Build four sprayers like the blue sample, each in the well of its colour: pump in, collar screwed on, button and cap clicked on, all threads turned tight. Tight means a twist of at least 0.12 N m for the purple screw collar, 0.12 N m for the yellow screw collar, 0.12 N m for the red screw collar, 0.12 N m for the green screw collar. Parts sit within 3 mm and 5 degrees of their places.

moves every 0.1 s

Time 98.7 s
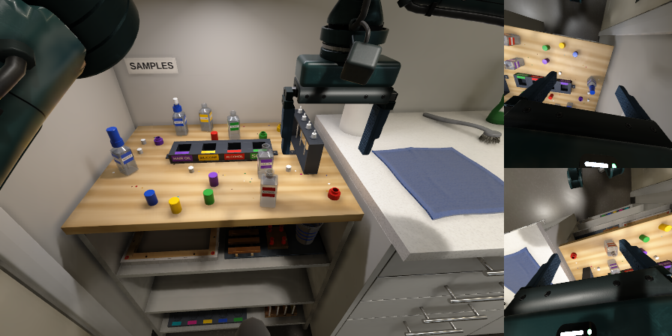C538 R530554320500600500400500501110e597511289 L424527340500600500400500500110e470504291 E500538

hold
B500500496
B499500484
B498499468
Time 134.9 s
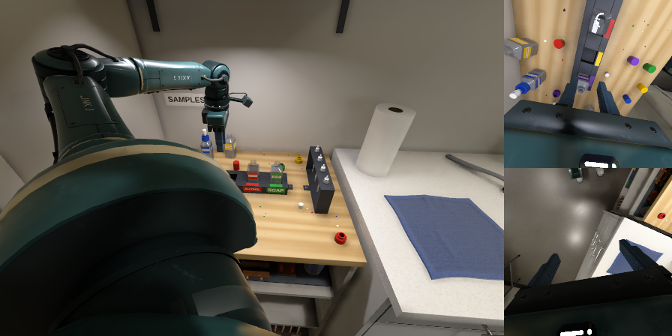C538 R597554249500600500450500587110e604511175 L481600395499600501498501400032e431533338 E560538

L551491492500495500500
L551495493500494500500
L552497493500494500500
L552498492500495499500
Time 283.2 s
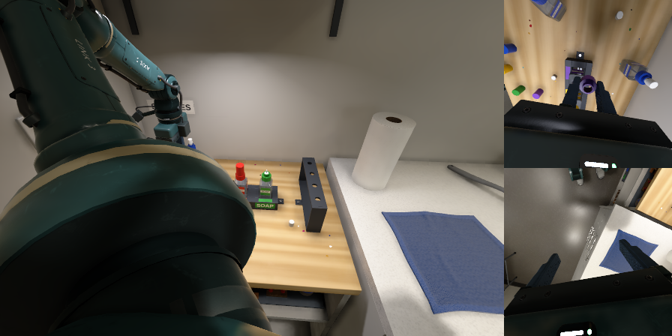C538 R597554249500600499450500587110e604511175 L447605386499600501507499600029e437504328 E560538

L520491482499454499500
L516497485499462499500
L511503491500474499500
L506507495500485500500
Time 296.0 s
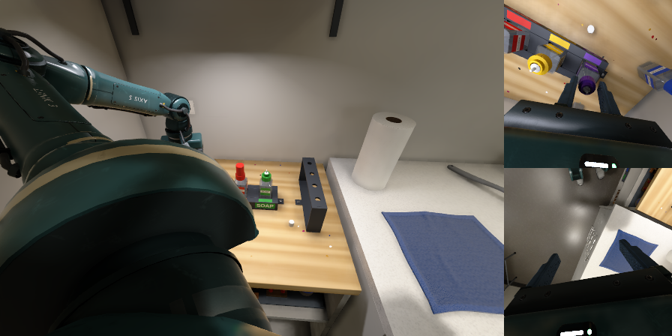C538 R597554249500600500450500587110e604511175 L453616380500600500402500480038e419524324 E560538

L500500500500465500500e501498500
L501500500501455500500
L500499500501451500500
L500499500500449499500
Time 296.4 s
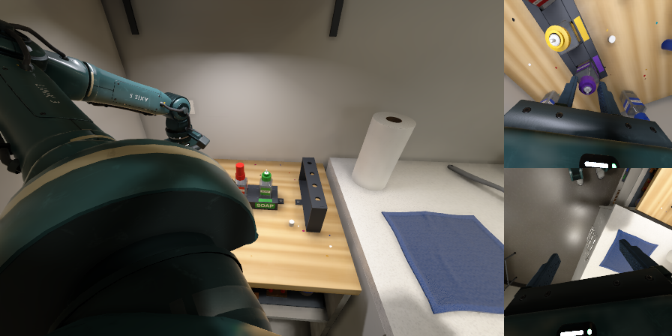C538 R597554249500600500450500587110e604511175 L453615380500600500435500424038e420523324 E560538

L500500500500448499500
L500500501501448500500e503496502
L500500500500449500500
L500500500500449500500
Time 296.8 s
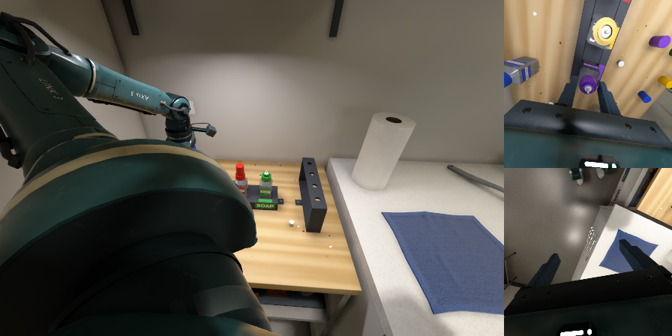C538 R597555249500600500450500587110e604511175 L453616380500600500506500400038e421520325 E560538

L500500500500449500500
L500500500501449500500
L500500500501449500500
L500500500500449500500e505494502
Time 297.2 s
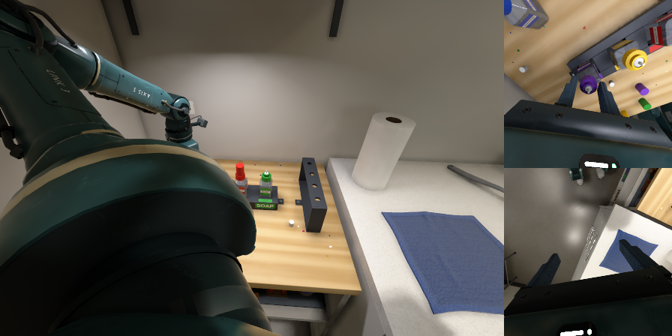C538 R597555249500600500450500587110e604511175 L453616380500600500566500425038e424517326 E560538

L501500501500450499500
L501500500500455499500
L500500500500462500500
L500500500500473500500
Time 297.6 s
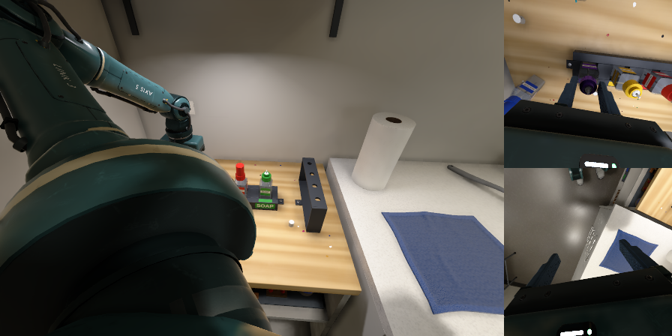C538 R597555249500600500450500587110e604511175 L453616380500600500599500486038e427514327 E560538

L500500500500483500500
L500500500500492500500
hold
hold
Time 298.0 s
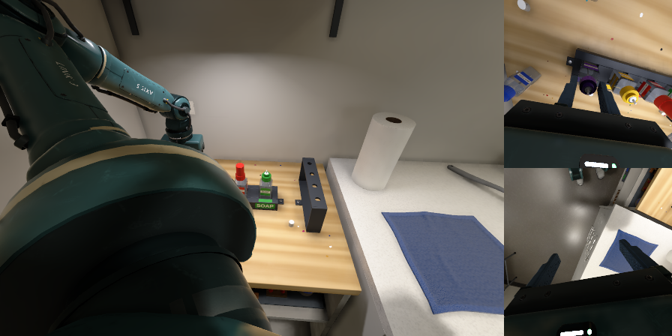C538 R597555249500600500450500587110e604511175 L453616380500600500600500497038e428513327 E560538

L500500500500500500485
hold
hold
hold
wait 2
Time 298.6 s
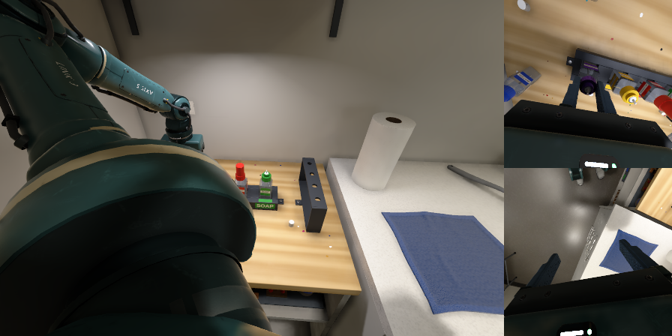C538 R597555249500600500450500587110e604511175 L453616380500600500600500497029e428513327 E560538

L500500500500513500500
L500500500500528500500
L499500500500541501500
L499500499500549501500
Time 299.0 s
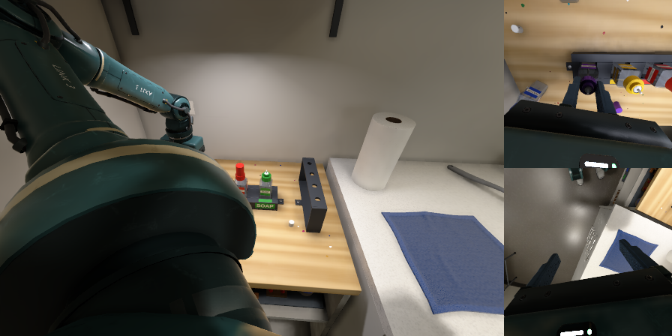C538 R597555249500600500450500587110e604511175 L453616380500600500592500462029e426515327 E560538

L499500499500553500500e490511496
L499501500500554500500
L499501500500554501500
L499501500500554501500
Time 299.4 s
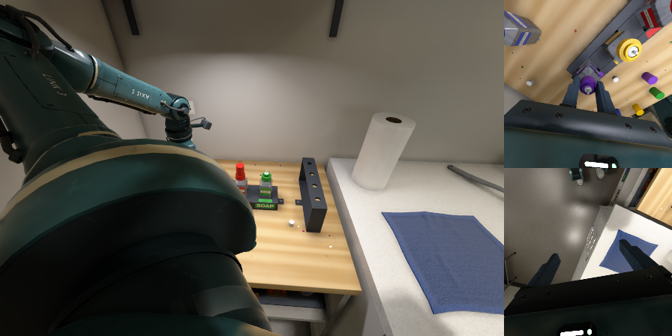C538 R597555249500600500450500587110e604511175 L453616380500600500538500408029e423519325 E560538

L500501500499554501500
L500501500499554501500
L499501500500554500500e494509497
L499501499500554500500
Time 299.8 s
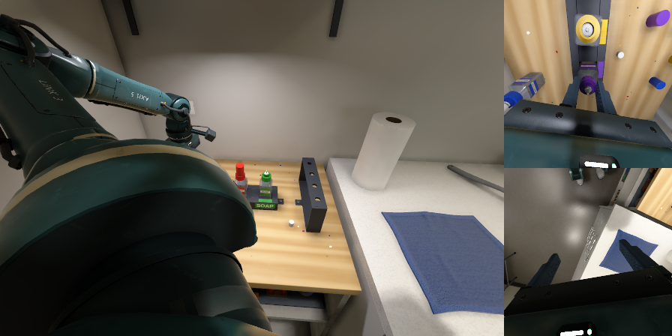C538 R597555249500600500450500587110e604511175 L453616380500600500461500408029e421522324 E560538

L499501499499554500500
L499501500499554501500
L499501500499554501500
L499501500500553501500
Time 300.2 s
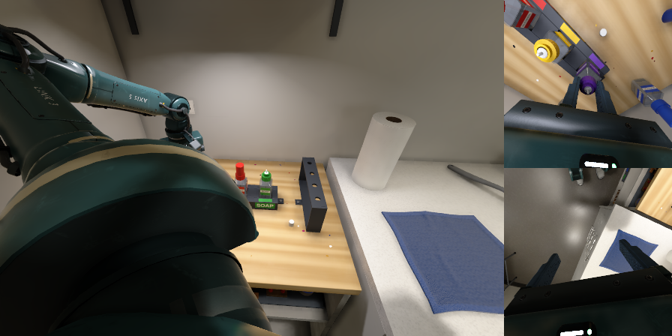C538 R597554249500600500450500587110e604511175 L453616380501600500407501464029e419524324 E560538

L499501499500547501500e496507499
L499501500499539501500
L499501500499529501500
L499501500500518501510
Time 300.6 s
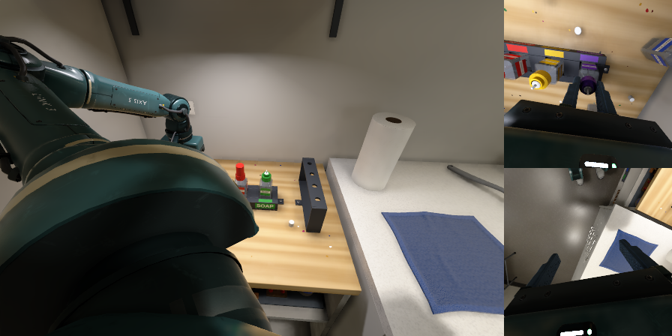C538 R597555249500600500450500587110e604511175 L453616380501600500402501521029e418527323 E560538

L499501500500509501509
hold
hold
L501499500500497500500
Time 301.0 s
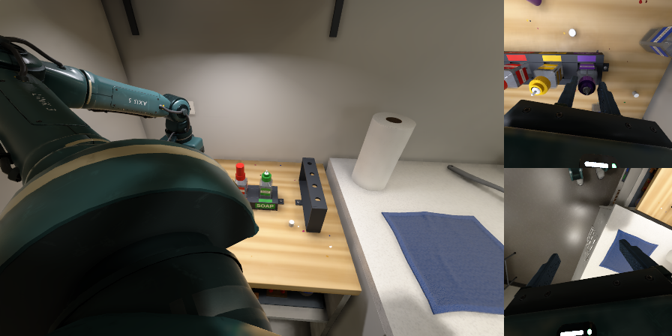C538 R597555249500600500450500587110e604511175 L453616380500600500404500529038e418527323 E560538

L501499500500482500500
L500500500500466500500
L500500500501456500500
L500500500501452500500e501497500
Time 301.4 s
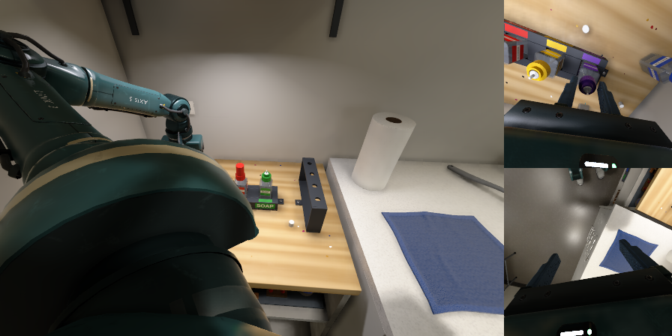C538 R597555249500600500450500587110e604511175 L453616380500600500401500487038e419525324 E560538

L500500500500450500500
L500500501500450499500
L500500501500450499500
L500500500500450500500
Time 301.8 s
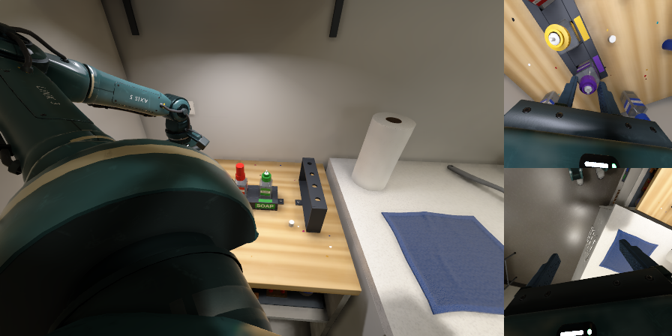C538 R597555249500600500450500587110e604511175 L453616380500600500428500430038e420523324 E560538

L500500500500450500500e503495501
L500500500501450500500
L500499500501450500500
L500499500500451500500
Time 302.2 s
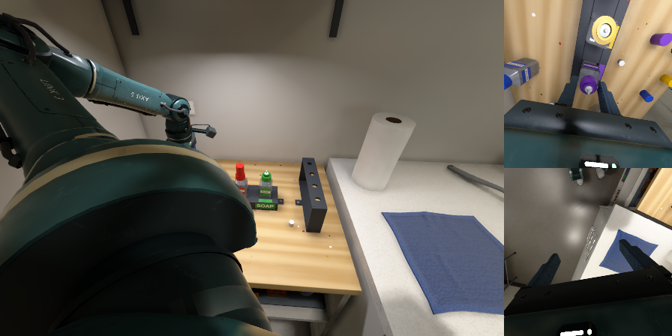C538 R597555249500600500450500587110e604511175 L453616380500600500503500400038e422520325 E560538

L500500500500456500500
L500500500500464500500e503497501
L501500500500474500500
L500500500500484500500
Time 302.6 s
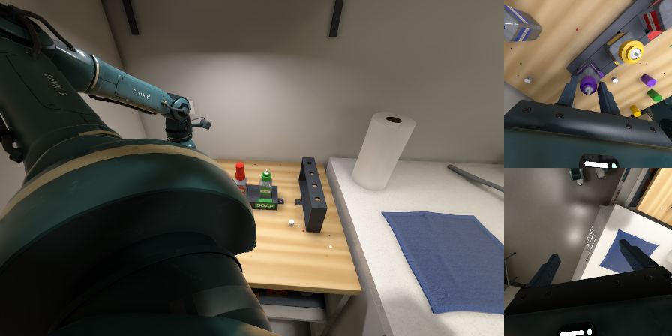C538 R597554249500600500450500587110e604511175 L453616380500600500554500416038e423518326 E560538

L500500500500492500500
hold
hold
L500500500500500500486
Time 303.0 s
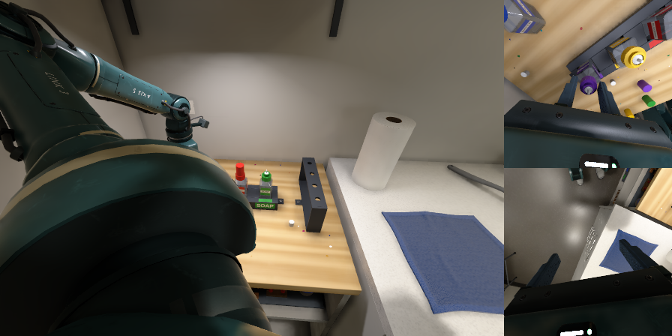C538 R597554249500600500450500587110e604511175 L453616380500600500560500420038e424518326 E560538

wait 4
L500500500500500500495
hold
hold
L500500500500514500500
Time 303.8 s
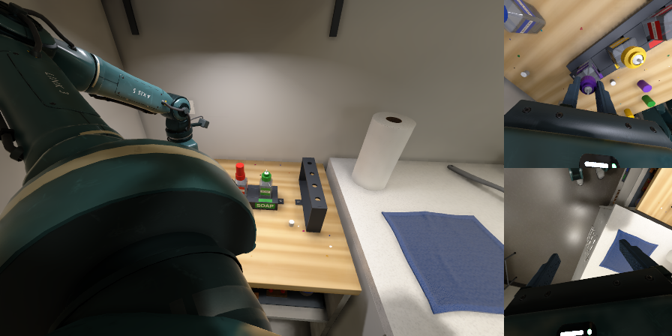C538 R597554249500600500450500587110e604511175 L453616380500600500560500420028e424518326 E560538

L500501500500530500500
L500501500500543500500
L499501499500551500500
L499501499500556500500
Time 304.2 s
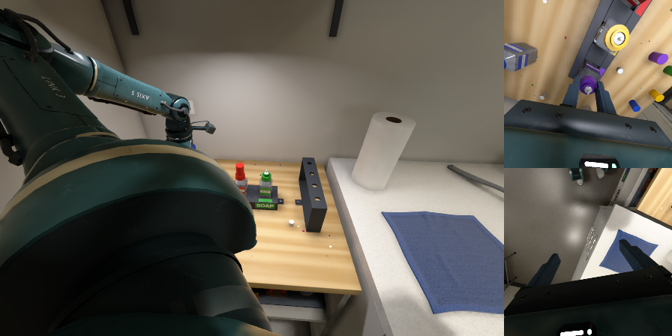C538 R597554249500600500450500587110e604511175 L453616380501600500507500400028e422520325 E560538

L499501499499557501500e494510498
L499501500499556501500
L500501500499556501500
L499501500499557501500
